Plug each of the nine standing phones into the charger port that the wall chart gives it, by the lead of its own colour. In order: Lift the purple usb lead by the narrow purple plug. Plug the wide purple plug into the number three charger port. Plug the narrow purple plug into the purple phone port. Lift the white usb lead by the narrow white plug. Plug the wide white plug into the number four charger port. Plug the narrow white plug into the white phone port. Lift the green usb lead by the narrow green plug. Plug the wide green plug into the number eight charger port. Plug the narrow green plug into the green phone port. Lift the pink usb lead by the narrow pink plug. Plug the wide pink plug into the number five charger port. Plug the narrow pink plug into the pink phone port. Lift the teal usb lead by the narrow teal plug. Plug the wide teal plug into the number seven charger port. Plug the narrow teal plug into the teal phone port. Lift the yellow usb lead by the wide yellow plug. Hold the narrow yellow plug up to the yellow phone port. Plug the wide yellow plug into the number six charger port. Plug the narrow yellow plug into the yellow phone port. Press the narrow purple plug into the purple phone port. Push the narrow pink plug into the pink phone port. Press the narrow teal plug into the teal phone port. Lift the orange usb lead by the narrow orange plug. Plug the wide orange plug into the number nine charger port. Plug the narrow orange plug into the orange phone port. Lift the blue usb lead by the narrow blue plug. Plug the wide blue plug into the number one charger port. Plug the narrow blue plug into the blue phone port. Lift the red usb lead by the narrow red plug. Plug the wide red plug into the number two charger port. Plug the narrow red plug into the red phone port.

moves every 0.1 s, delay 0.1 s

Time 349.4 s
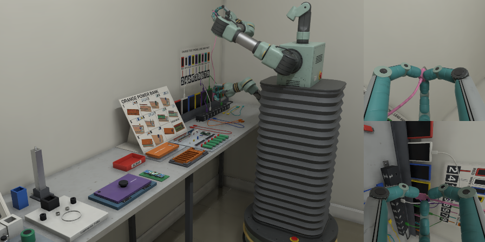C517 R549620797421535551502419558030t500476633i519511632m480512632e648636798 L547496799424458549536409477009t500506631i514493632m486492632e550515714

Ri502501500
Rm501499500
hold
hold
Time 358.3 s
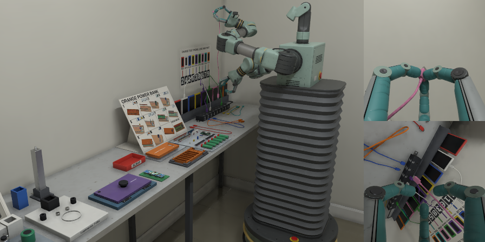C517 R561609789439568539443427537036t500474632i523513633m478513633e622590828 L546496799410457510542410495009t500506632i514492632m486492632e558536739

R500527511498494495500e526526508 Li472507475
R496529512498495497500e525523507
R489525510499497498500 Lt500495497
R485520509
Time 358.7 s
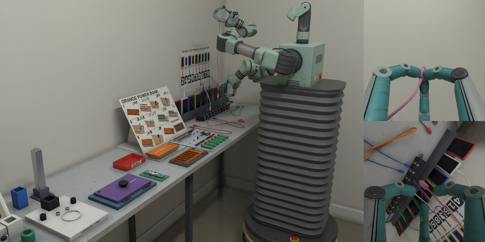C517 R561619794440572534437431536036t500474632i523513633m478513633e630598830 L546496799410457510542410495009t500506632i514492632m486492632e558536739

R487511505
R493505502
hold
hold
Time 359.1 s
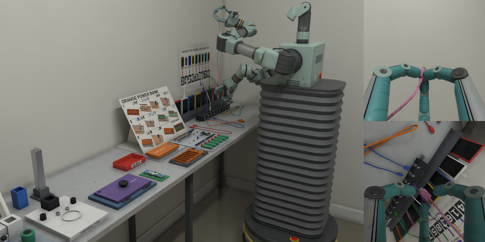C517 R556623796440573534436432536036t500474632i523513633m478513633e631600830 L546496799410457510542409495009t500506632i514492632m486492632e558536739

hold
hold
hold
R501498498
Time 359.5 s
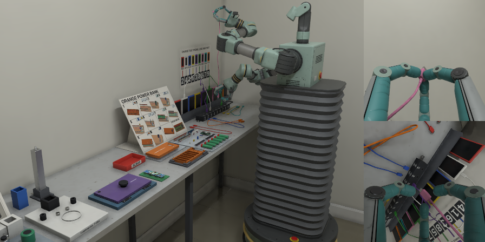C517 R557623796440573534436431536036t500474632i523513633m478513633e631600830 L546496799410457510542410495009t500506632i514492632m486492632e558536739

hold
hold
R501498498
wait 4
R499498499503504503500i499500500m501500499
R497498500505506505500t500503499i496498498m504498498
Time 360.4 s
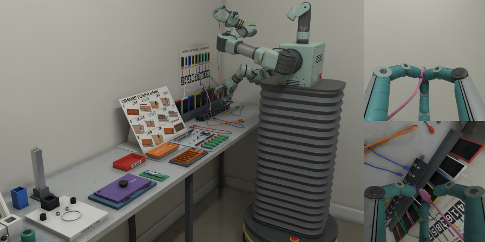C517 R557623796440573534437431536036t500474632i523513633m478513633e631600830 L546496799410457510542410495009t500506632i514492632m486492632e558536739

R497499500505506504500t500503500i497499500m503498500
Rt500504500i496498500m504498500
Rt500503501i497498501m503498501
Rt500503500i496498500m504498500
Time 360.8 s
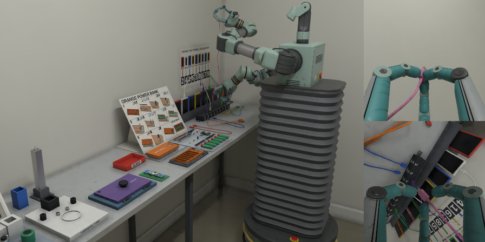C517 R556623796440568541442427536029t500477632i519511632m481511632e629602827 L546496799410457510542410495009t500506632i514492632m486492632e558536739

Rt500503500i496497500m504498500
Rt500504500
Rt500504500m502499500
R501498498t500502499i496498498m504498498
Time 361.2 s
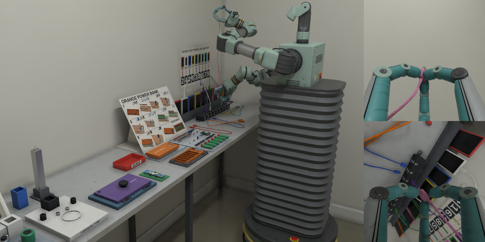C517 R556623797440568541442427536020t500481632i515509632m485509632e629602827 L546496799410457510542410495009t500506632i514492632m486492632e558536739

Rt500505497i491495495m509495495
Rt500501499i498499499m502499499
Rt500500501i502501501m498501501
Ri503503502m497503502
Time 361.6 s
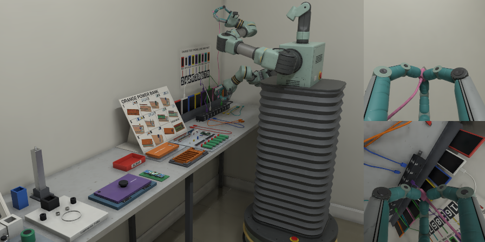C517 R556623796440568541442427536013t500485631i513506631m488506631e629602827 L546496799410457510542410495009t500506632i514492632m486492632e558536739

Ri502503502
Ri501501501m499501501
hold
hold
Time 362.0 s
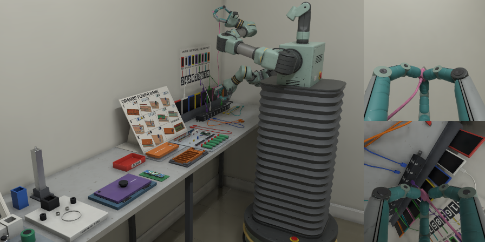C517 R556623796440568541442427536018t500484632i515509633m485509633e629602827 L546496799410457510542410495009t500506632i514492632m486492632e558536739

Ri499500500
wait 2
R500499499
R499500500
hold
